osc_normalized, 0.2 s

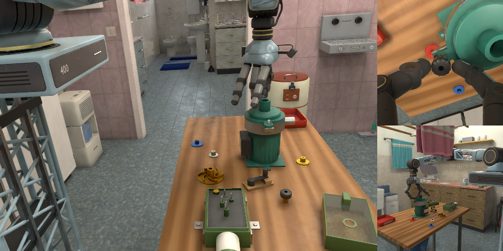R 643 262 191, 0 0 -100, -52 -86 0, 29, tips 0 -25 174, 30 126 156, 0 27 179, -30 126 156. Base. Camera 486 -658 488, -8 92 -39, 100 6 -7

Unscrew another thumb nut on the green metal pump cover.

[-0.001, -0.001, 0.007, 0.000, 0.000, -0.485, 0.55, 0.000, -0.006, 0.003, 0.000, 0.000, 0.000, 0.000, 0.000, 0.000, 0.000, 0.000, 0.000, 0.000, 0.000, 0.000]
